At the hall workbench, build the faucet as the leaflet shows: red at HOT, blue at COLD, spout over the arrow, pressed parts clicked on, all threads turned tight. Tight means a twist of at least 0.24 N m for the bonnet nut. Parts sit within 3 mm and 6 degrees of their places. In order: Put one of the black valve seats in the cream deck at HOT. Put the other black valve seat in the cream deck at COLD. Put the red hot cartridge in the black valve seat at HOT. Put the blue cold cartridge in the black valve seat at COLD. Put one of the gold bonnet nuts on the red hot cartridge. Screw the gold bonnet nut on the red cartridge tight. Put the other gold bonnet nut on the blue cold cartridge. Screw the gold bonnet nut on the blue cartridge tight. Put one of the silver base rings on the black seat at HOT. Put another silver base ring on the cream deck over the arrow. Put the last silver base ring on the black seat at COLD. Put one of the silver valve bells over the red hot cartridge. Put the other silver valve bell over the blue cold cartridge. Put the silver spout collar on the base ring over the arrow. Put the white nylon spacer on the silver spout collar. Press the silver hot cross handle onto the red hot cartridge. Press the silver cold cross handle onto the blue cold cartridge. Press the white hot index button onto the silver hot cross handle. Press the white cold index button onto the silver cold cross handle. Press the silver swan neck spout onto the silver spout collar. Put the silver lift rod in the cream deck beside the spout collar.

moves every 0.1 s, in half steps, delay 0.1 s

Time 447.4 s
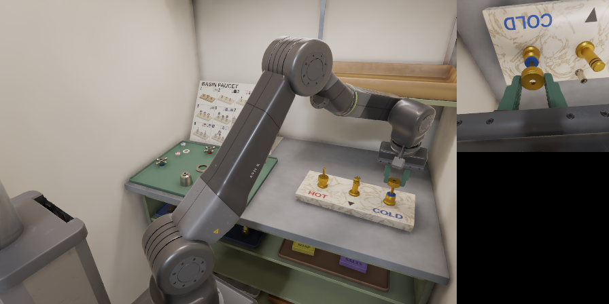C528 R616629426512597521414500551033e530530388

R497528499
R497530499
R500528500
R498518501
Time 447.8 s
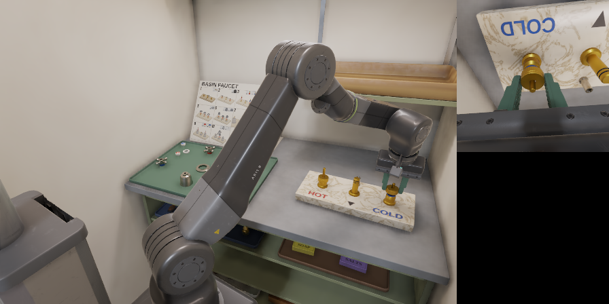C528 R616636426512597521414500551033e532533389

R498508501
R496500501
hold
R496498498
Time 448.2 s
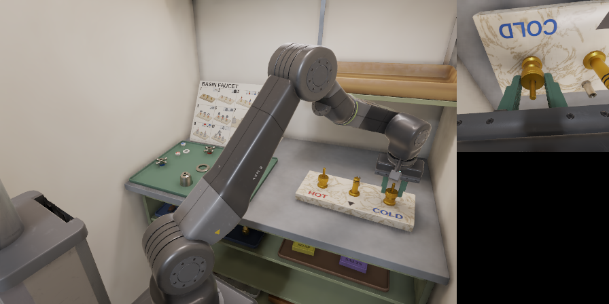C528 R617638426513597521414500551033e533533389

hold
R498498497
R499498498
hold
R498498501
R496500501
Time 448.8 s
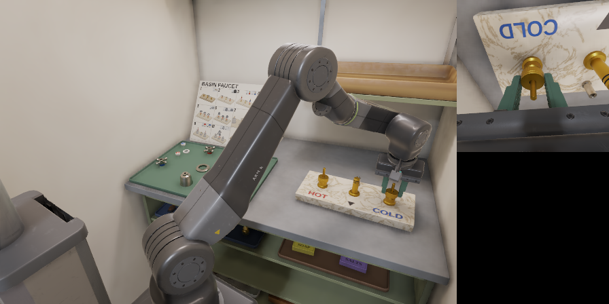C528 R617638426512597521414500551033e533533389

hold
hold
R496500498500500500510
hold
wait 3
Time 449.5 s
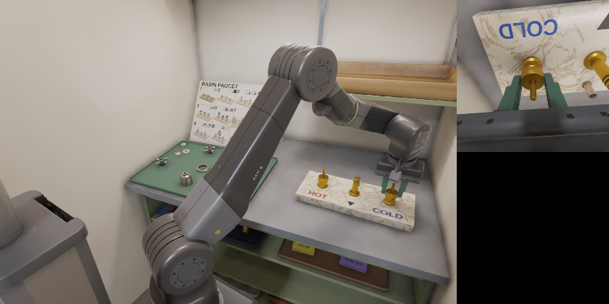C528 R616638426512597521414500551043e533533389

hold
R497498499500498500500
R496498501495486503500
R494498499487470506500
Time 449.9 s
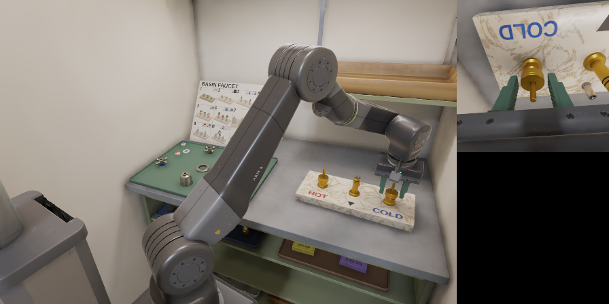C528 R616638426510597520412500548043e533534389

R495498496477448506500
R495498496473428507500
R495496496475416503500
R497498495482408498500
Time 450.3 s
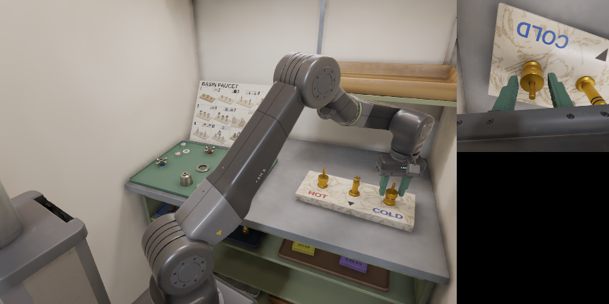C528 R616638425500600505400500500043e537539394

R498498497491404497500
R499500498496404498500
R499500498499408498500
R497500499500414500500
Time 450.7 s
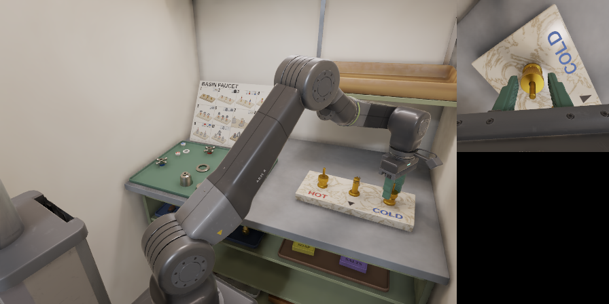C528 R616638425500600500425500434043e537540395

R497500499500434500500
R497498499500456500480
R497498499500478500500
hold
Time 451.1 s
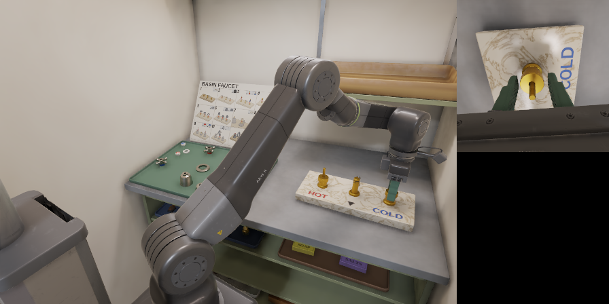C528 R616639425500600500453500412043e537540395

hold
hold
hold
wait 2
R496498498500546500500
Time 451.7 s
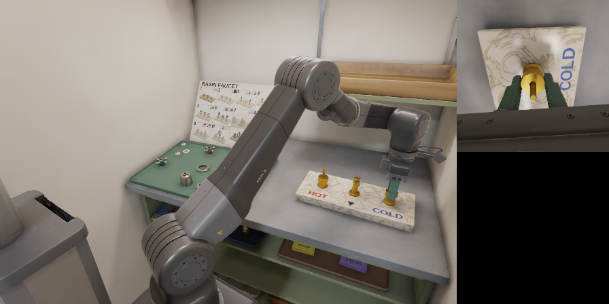C528 R616639425500600500453500412033e537540395

R496498498500592500500
R496498498500610500500
R496498498500612500500
R496498498500614500500
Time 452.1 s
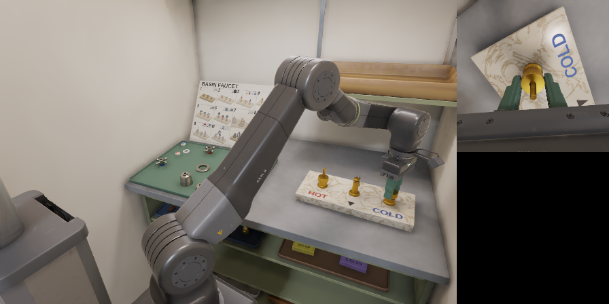C528 R616639425500600500410500457033e537540395

R496498498500614500500
R496498498500614500500
R496498498500614500500
R496498498500612500500
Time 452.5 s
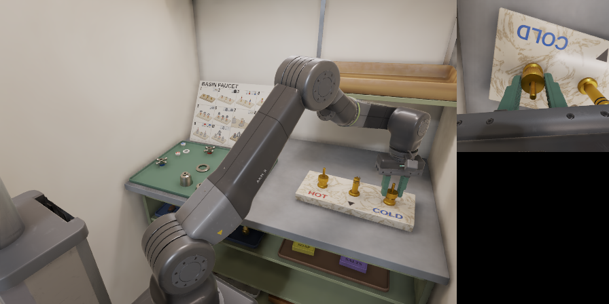C528 R616639425500600500408500539033e537540395

R496498498500612500500
R496498498500614500500
R494498499500614500500
R494498499500614500500
